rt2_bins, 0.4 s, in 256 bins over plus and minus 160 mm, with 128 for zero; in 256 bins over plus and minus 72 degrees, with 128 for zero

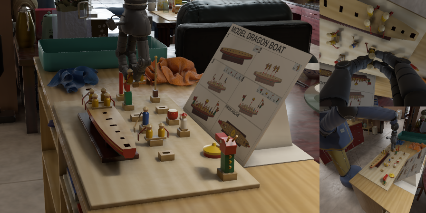R 844 -126 154, 2 4 -100, 11 99 4, 2, tips 0 -12 175, 15 13 178, -15 11 178. Camera 41 -1227 525, 60 73 -32, 78 -62 2

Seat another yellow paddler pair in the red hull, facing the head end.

0 105 113 134 126 128 191 255 128 128 128 128 128 128 128 128 128
